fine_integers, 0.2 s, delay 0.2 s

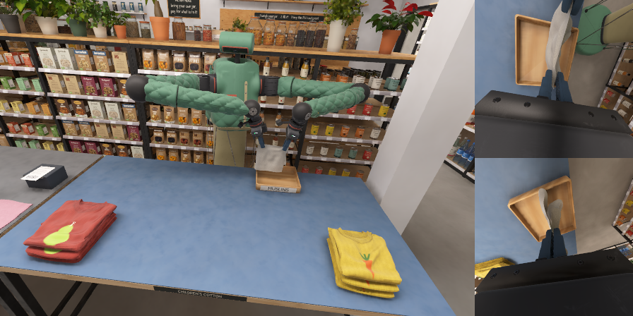R 593 58 207, 1 37 -93, -94 32 12, 3. L 630 166 207, -18 -17 -97, -94 32 12, 9. Base. Camera 1597 -281 711, -85 18 -49, 18 98 5
59298,5777,20690,-16540,23674,4471,255,62972,16581,20666,16960,-23393,474,943,0,0,0

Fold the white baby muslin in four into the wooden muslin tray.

57876,8895,19970,-16806,23545,4499,412,61334,19850,19917,17296,-23216,484,540,-1,0,4
